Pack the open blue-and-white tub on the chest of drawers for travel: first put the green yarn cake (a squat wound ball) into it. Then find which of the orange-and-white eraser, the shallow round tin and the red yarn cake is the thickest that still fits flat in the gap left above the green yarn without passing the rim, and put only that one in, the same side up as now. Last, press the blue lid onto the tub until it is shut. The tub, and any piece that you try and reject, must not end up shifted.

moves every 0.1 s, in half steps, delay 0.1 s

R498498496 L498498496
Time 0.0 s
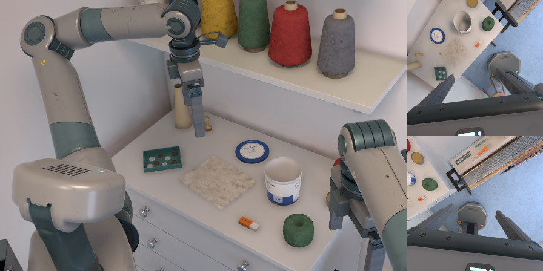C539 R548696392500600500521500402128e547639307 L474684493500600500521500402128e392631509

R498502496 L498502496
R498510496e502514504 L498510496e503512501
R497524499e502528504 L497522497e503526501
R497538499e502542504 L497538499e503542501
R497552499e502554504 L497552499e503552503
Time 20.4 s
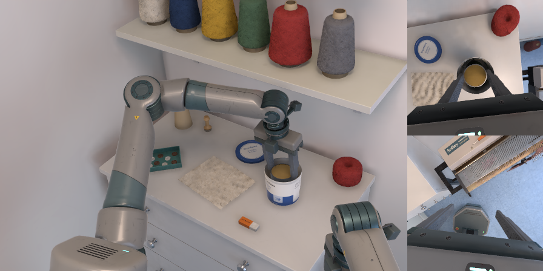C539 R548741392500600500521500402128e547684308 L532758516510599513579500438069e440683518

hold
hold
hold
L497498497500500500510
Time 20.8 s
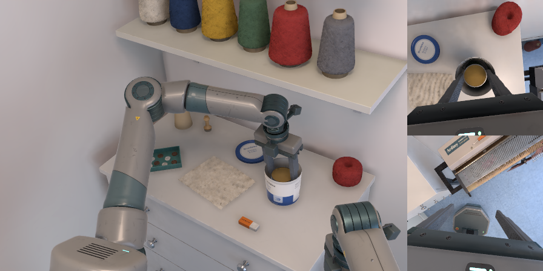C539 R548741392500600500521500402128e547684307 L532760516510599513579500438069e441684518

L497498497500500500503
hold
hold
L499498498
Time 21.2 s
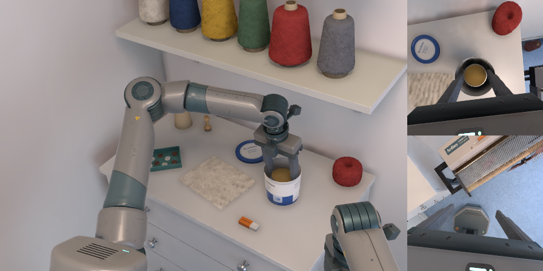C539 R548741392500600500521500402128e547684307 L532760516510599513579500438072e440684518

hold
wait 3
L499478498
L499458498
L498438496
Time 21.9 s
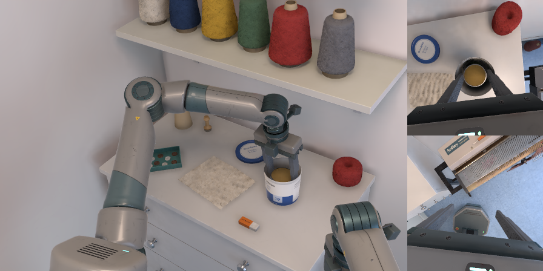C539 R548742392500600500521500402128e547684308 L532760516510599513579500438072e441684518

L497434497
L497450497
L497470499
hold
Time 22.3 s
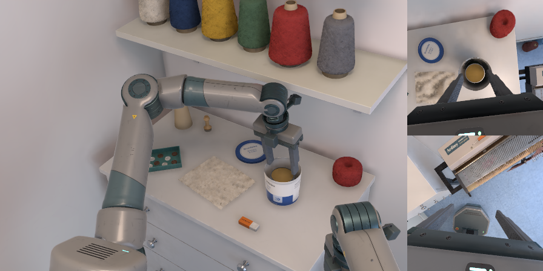C539 R548741392500600500521500402128e547684308 L532751516511599513579500438072e440681516

hold
L499496498
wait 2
L490486522507498495540e488510507
L480474550513496490540e464518513
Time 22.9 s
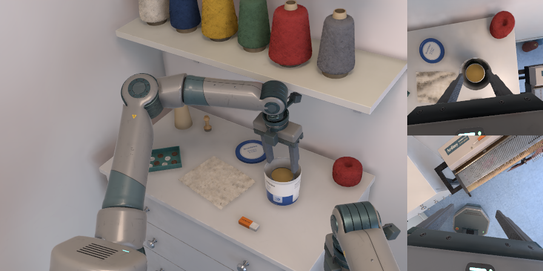C539 R548741392500600500521500402128e547684308 L532750516510599513579500438072e440680516

L465468588522494484540e438532524
L456472616526492480527
L451486631528492479500
L452502633529492481500
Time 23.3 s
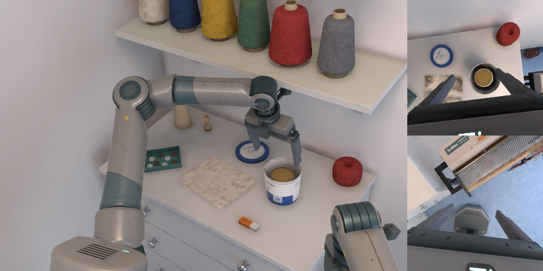C539 R548741392500600500521500402128e547684308 L528747527516596522580500440128e432684519

L453526622522494486500
L456548607516498491500
L459572598504502498500
L460590595493506505500
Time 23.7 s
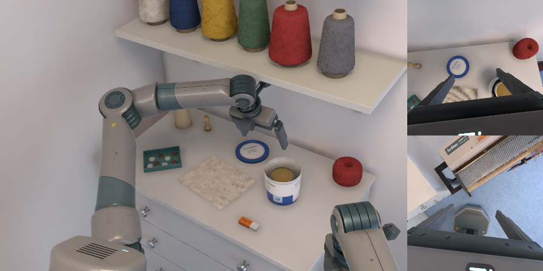C539 R548741392500600500521500402128e547684307 L521749546524591533582500443128e420696524

L462600596484506513500
L463602593477508518500
L472588579477506518500
L479570559481504517500
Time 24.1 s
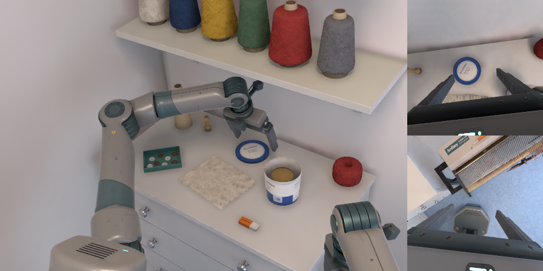C539 R548741392500600500521500402128e547684307 L516764561520594527580500440128e418706527

L489542535488502512500
L494522516
hold
L497500499
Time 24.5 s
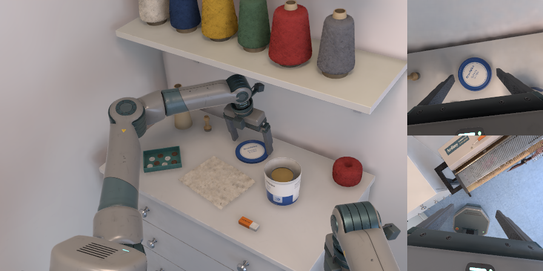C539 R548742392500600500521500402128e547684307 L513773569513598517579500439128e424705527

hold
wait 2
L497510499
L496522502
L496534502
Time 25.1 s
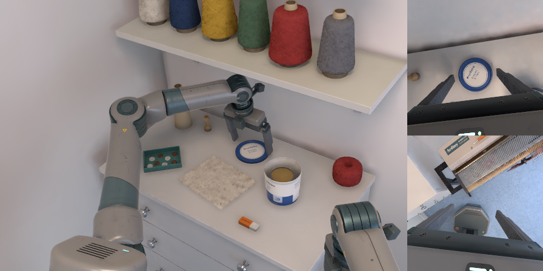C539 R548741392500600500521500402128e547684307 L513774569513598517579500438128e424705527

L498534501
L499524498
hold
hold
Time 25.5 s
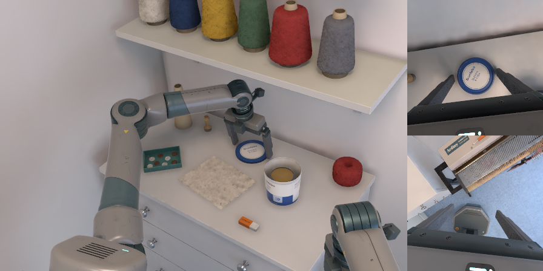C539 R548741392500600500521500402128e547684307 L513779570513598517579500439128e425706527

L497498497
hold
hold
hold
